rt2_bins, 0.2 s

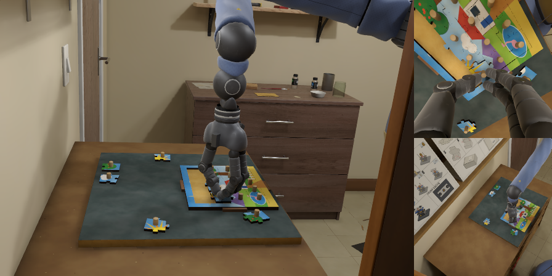R 636 -14 59, 0 0 -100, -77 64 0, 4, tips 0 -14 177, 15 14 179, -15 11 177. Base. Camera 784 990 510, -10 -95 -30, -99 8 7

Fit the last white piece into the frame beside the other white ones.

0 128 127 129 137 127 132 253 128 128 128 128 128 128 128 128 128 128 128 128
